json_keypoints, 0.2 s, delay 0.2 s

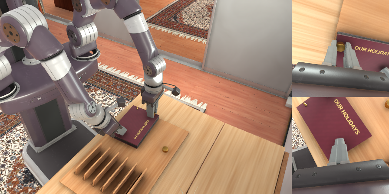R 438 57 47, 9 56 -82, 99 -16 0, 0. L 450 212 45, -1 0 -100, 28 -96 0, 21. Base. Camera 922 -336 741, -52 56 -65, 73 69 1
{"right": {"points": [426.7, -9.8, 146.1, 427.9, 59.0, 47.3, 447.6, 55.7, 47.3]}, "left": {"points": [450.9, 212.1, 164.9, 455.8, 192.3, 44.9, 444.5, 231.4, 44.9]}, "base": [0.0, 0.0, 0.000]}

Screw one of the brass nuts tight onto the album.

{"right": {"points": [426.6, -9.4, 142.8, 427.2, 59.1, 43.7, 447.2, 55.8, 43.7]}, "left": {"points": [450.9, 211.8, 165.3, 457.8, 184.7, 45.4, 442.6, 238.3, 45.3]}}
